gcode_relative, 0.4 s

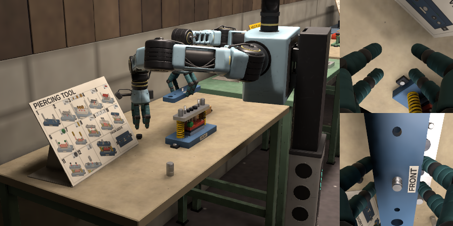R 407 -71 191, 0 0 -100, -98 17 0, 49, tips 19 -32 130, 19 34 131, -19 33 131, -19 -32 131. L 484 161 119, -1 0 -100, 58 -82 -1, 34, tips 18 25 131, 19 -25 131, -19 -25 131, -19 25 131. Base. Camera -237 1608 665, 37 -88 -30, -92 -38 -1

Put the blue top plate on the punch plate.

T1 G91 G1 X-37.6 Y7.4 Z-7.4 A1.4 B0.5 C0.6 S34.2
